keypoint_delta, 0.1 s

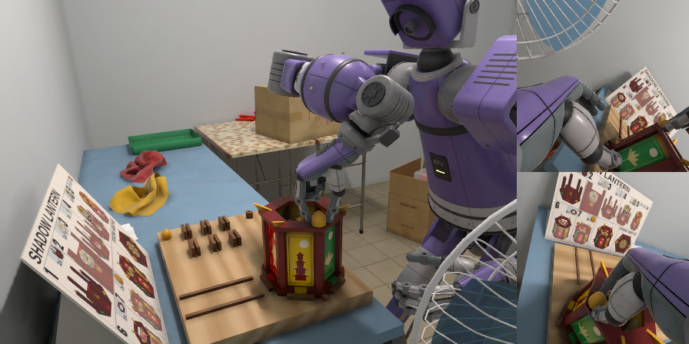R 91 294 607, 0 100 0, -98 0 18, 10, tips 13 29 125, 15 63 125, 7 45 70, -10 43 61. L 229 373 537, -83 7 55, 55 -11 83, 70, tips 15 -4 124, 21 -89 126, 4 -89 125, -12 -90 122. Base. Camera 486, -2 32 95, 100 5 0

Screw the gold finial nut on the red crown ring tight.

R500500499506500499493500502t503495500i499505500m500500500r500500500 L500500500497501496502500503t500500500i500501500m500500500r500500500 B500500500
